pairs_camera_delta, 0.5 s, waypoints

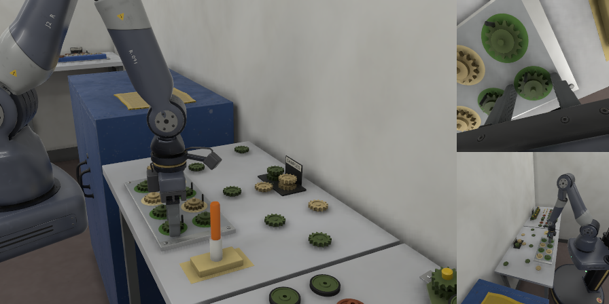R -111 141 900, 1 93 36, 20 35 -92, 54. Base. Camera 1275, -1 -93 -36

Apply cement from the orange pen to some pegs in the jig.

position x=+18 y=-66 z=-50 rotation rx=-0.1 ry=-4.6 rz=-1.7 | base forward=+0 left=+0 turn_left=+0.0
